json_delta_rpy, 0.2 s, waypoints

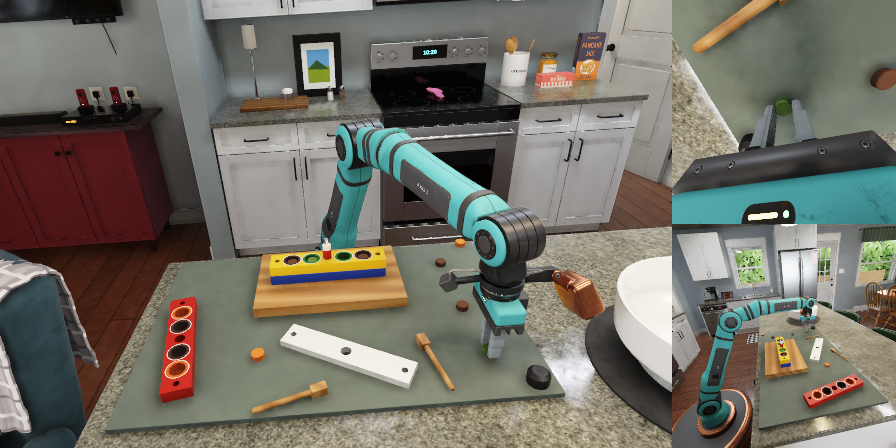R 724 486 33, 0 0 -100, -95 -30 0, 23. Base. Camera 1345 391 610, -84 -25 -48, -25 97 -5

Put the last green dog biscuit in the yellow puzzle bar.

{"arm": {"position": {"x": -0.8, "y": -2.7, "z": 12.2}, "rotation": {"roll": 0.1, "pitch": 0.0, "yaw": 0.0}, "grip": 0.20}, "base": {"forward": -0.1, "left": -0.1, "turn_left": 0.0}}
